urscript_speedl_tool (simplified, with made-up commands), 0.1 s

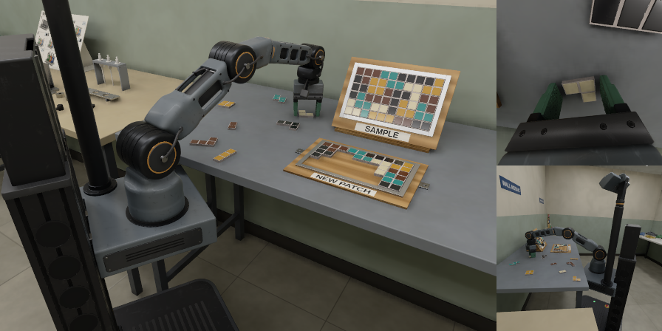R 195 482 1218, 0 100 0, -100 0 7, 64. Base. Camera 500, 0 50 87, 100 1 0

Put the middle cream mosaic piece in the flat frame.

speedl(in_tool([0.000, 0.000, 0.000, 0.00, 0.00, 0.00]), a=5)
rq_move(103)
set_base([0.000, 0.000, 0.00])
